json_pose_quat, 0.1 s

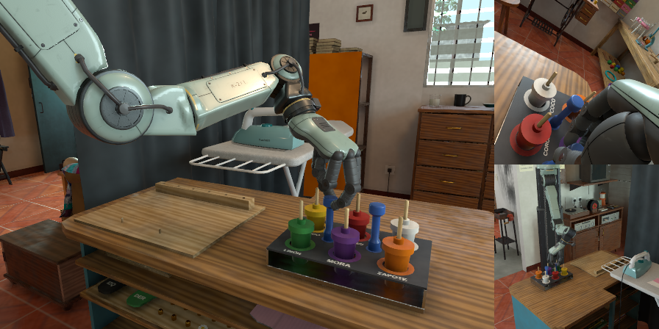R 668 4 132, -2 -2 -100, 24 -97 1, 8, tips 34 45 146, 30 70 149, 7 74 149, -14 52 67. Base. Camera 251 -484 349, 42 87 -23, 90 -44 -1
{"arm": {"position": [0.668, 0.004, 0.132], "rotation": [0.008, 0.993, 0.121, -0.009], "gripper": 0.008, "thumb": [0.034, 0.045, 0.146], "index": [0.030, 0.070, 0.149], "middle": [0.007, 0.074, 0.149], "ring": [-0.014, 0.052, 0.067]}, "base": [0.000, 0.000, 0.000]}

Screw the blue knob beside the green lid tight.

{"arm": {"position": [0.665, 0.004, 0.133], "rotation": [0.008, 0.992, 0.122, -0.009], "gripper": 0.009, "thumb": [0.034, 0.044, 0.146], "index": [0.030, 0.071, 0.149], "middle": [0.007, 0.075, 0.149], "ring": [-0.014, 0.051, 0.067]}}
